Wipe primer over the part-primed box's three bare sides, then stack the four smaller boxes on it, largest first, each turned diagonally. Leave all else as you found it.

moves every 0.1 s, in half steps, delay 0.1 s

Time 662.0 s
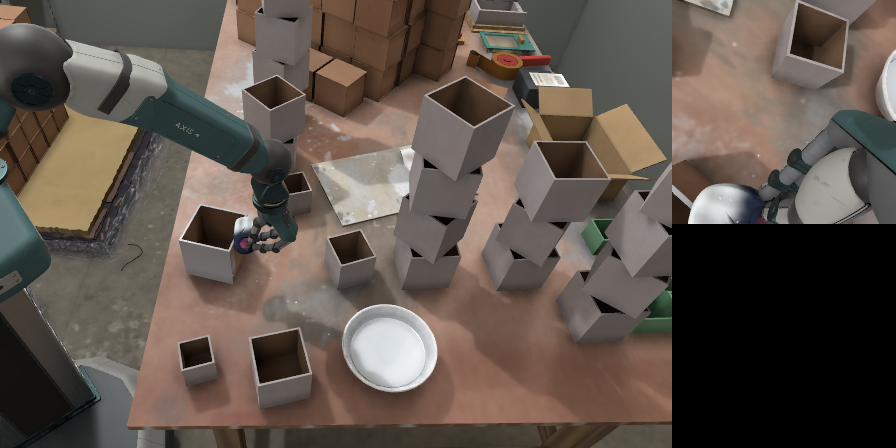C548 R470699415441580510579560487000t511535624i523545624m505549627e411587383

R498574511
R497594505
R496602502
R497598508
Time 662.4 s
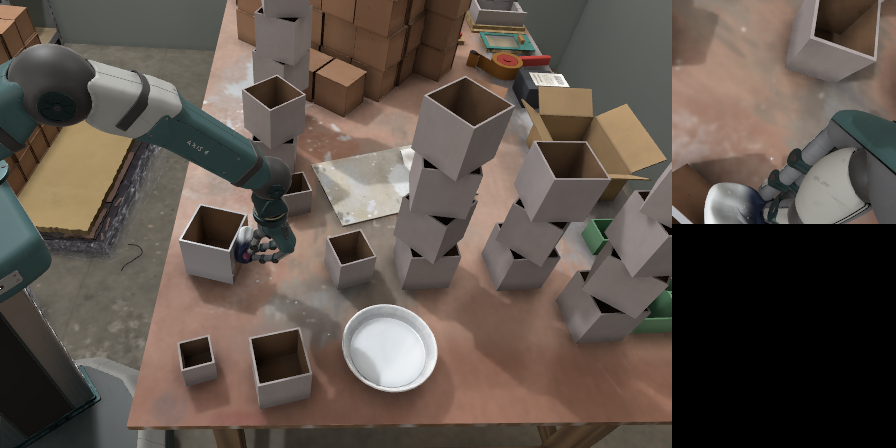C548 R469713417440580510579560487000t511535624i523545624m505549627e415596386

R502570540
R509536569
R511514554
R514498522
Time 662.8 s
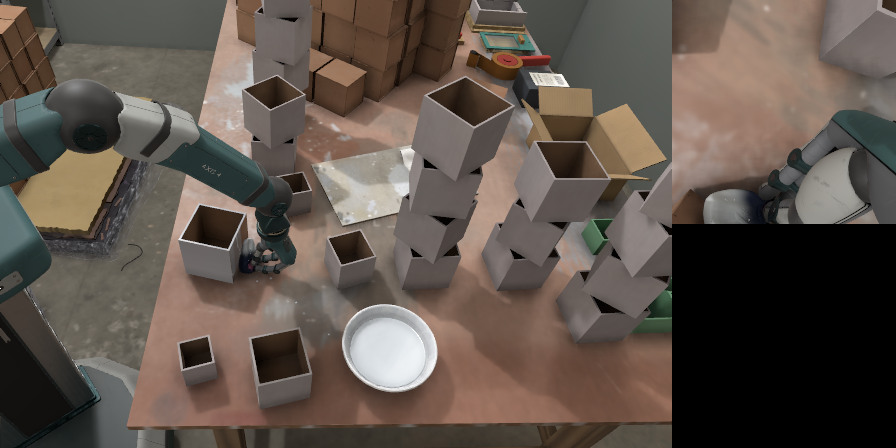C548 R470728425440580510578561487000t511535624i523545624m505549627e418610392

R516464501
R514428497
R507410497
R501408498
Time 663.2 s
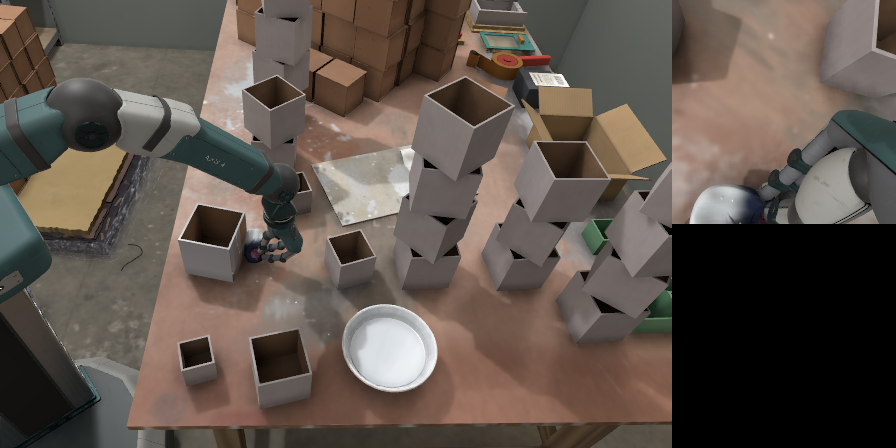C548 R473721427441580510579560487000t511535624i523545624m505549627e417608392

R493408500
R487414501
R483444503
R483480503
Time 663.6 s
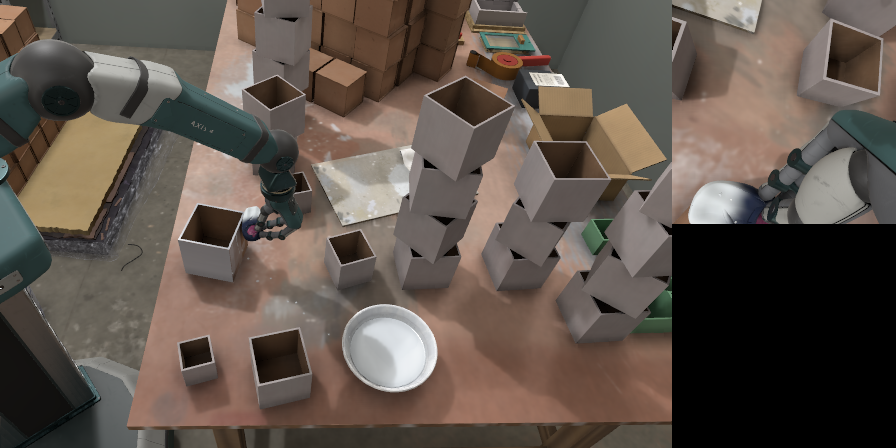C548 R472702427441580510579560487000t511535624i523545624m505549626e412594390

R490518510
R496546517
R497574512
R495594504
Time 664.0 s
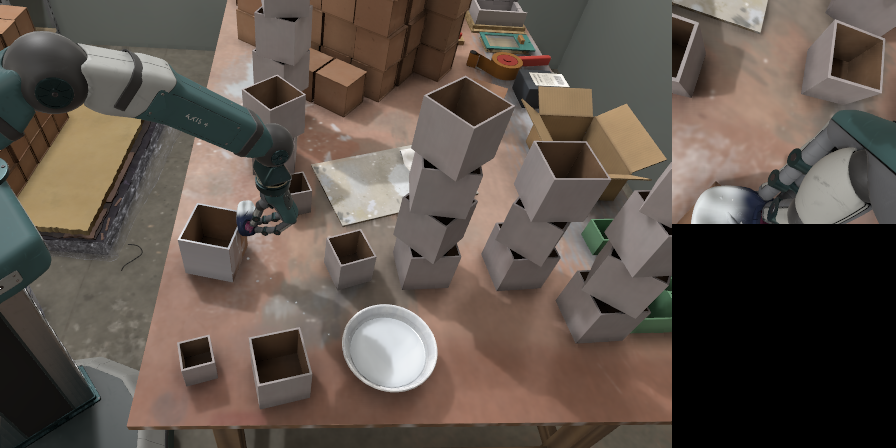C548 R470703429441580510579560487000t511535624i523545624m505549627e412594391

R496602499
R498598503
R502568526
R504534544
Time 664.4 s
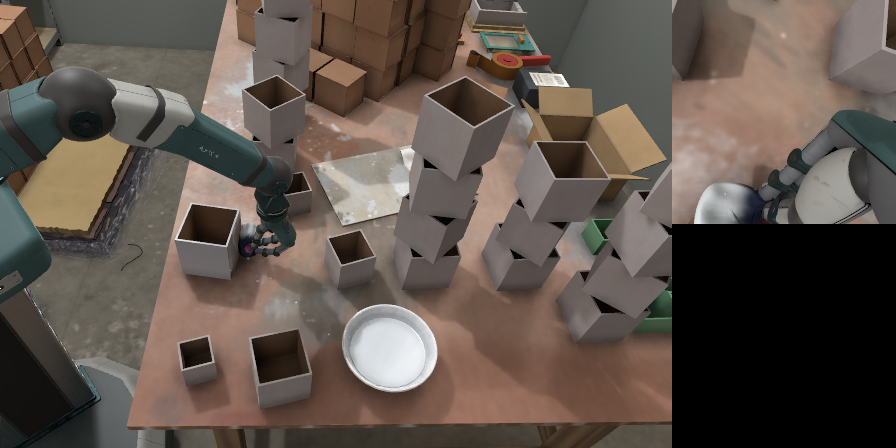C548 R469724430440580510578561487000t511535624i523545624m505549626e416608394

R508512534
R512502511
R510488471
R506472438
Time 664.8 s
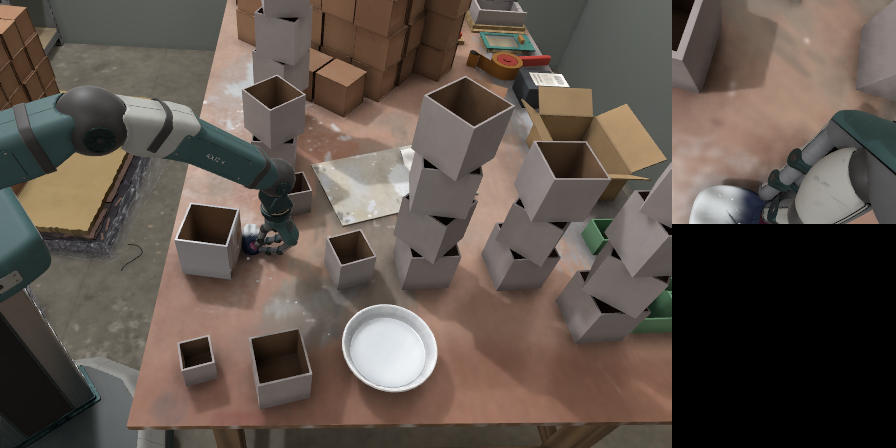C548 R471728436440580510579560487000t511535624i523545624m505549626e416616397

R496462425
R488462422
R480464426
R476470433
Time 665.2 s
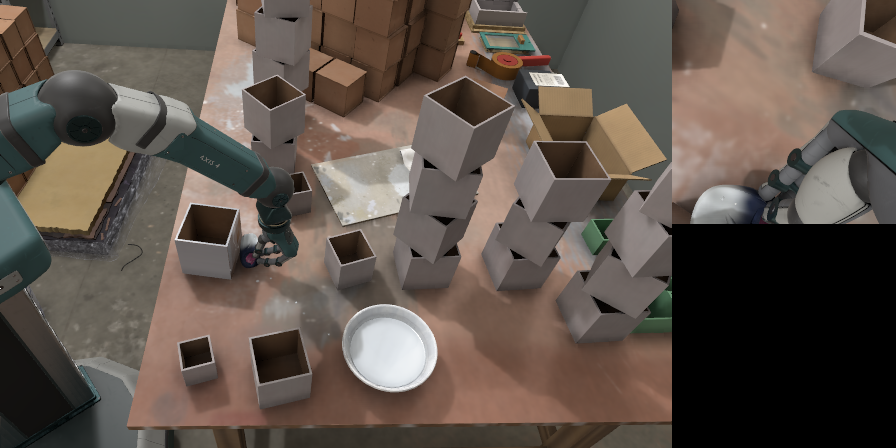C548 R470722422441580510579560487000t511535624i523545624m505549626e417604390

R481500458
R487534487
R494546501
R496538502
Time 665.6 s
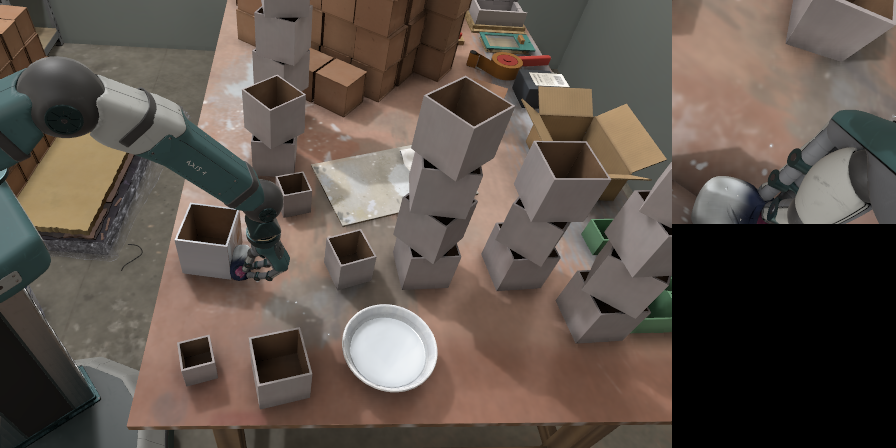C548 R466722412441580510579560487000t511535624i523545624m505549626e417599385

R497520501
hold
hold
hold
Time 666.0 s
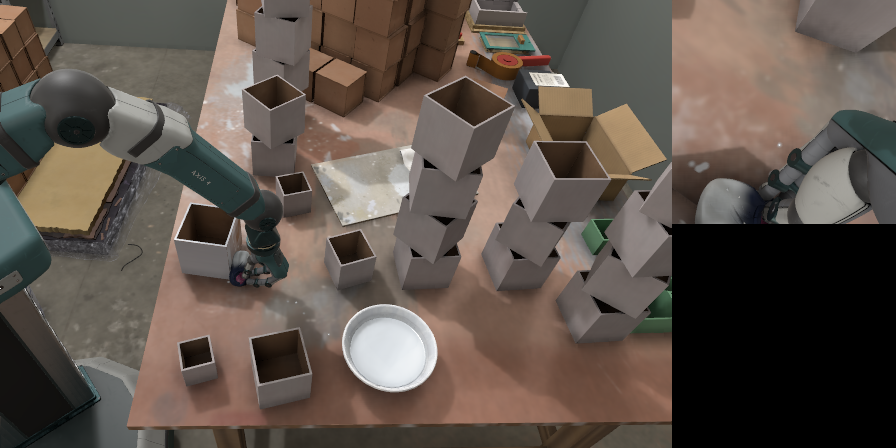C548 R466727413441580510579560487000t511535624i523545624m505549626e418602386

hold
hold
R502508526
R503514548
